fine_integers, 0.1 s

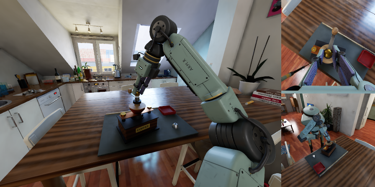R 653 128 226, 23 41 -88, 87 -49 0, 25. Base. Head 13 19. Camera 247 20 353, 92 21 -32, 22 -97 0
65282,12824,22575,-24400,-14285,-6190,2485,0,0,0,2257,3308

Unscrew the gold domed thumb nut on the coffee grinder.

65480,12910,22476,-19537,-19250,-5001,1876,-7,11,3,2251,3309
